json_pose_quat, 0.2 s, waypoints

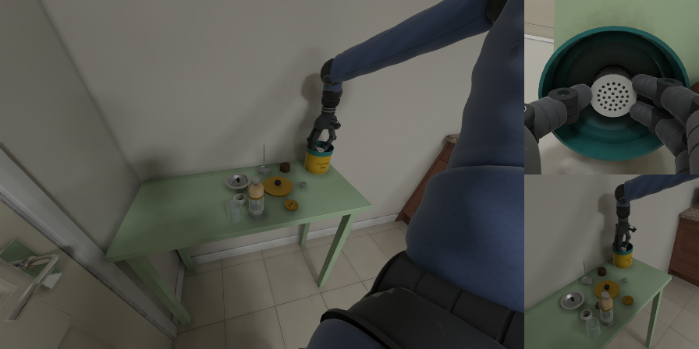R 686 -704 984, 1 0 -100, 17 99 0, 39, tips 0 -31 176, 15 30 178, -15 30 178. Base. Camera 132 -52 1401, 71 -40 -59, -49 -87 0
{"arm": {"position": [0.686, -0.704, 0.984], "rotation": [0.003, 0.084, 0.996, -0.001], "gripper": 0.039, "thumb": [0.000, -0.031, 0.176], "index": [0.015, 0.030, 0.178], "middle": [-0.015, 0.030, 0.178]}, "base": [0.000, 0.000, 0.000]}

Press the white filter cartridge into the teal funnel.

{"arm": {"position": [0.686, -0.703, 0.971], "rotation": [0.005, 0.083, 0.997, 0.000], "gripper": 0.024, "thumb": [0.000, -0.014, 0.170], "index": [0.015, 0.016, 0.174], "middle": [-0.015, 0.017, 0.174]}}
